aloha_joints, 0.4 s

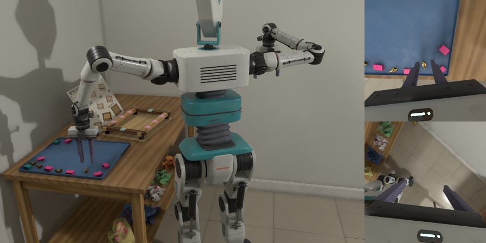R joints 51 93 -28 119 -76 109 -151, 310 -429 1077, 0 0 -100, 0 -100 0, 128. L joints 49 127 -107 109 104 -35 -47, 65 606 822, 1 0 -100, -31 -95 0, 38. Torso joints 392. Base. Camera -1529 538 1623, 90 -23 -38, -25 -97 -3
[0.848, 2.209, -1.873, 1.896, 1.818, -0.607, -0.829, 0.30, 0.891, 1.629, -0.495, 2.083, -1.334, 1.896, -2.628, 1.00, 0.392, 0.000, 0.000, 0.000]

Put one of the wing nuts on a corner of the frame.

[0.876, 2.191, -1.942, 1.842, 1.858, -0.573, -0.830, 0.30, 0.891, 1.629, -0.495, 2.083, -1.335, 1.896, -2.628, 1.00, 0.392, 0.000, 0.000, 0.000]
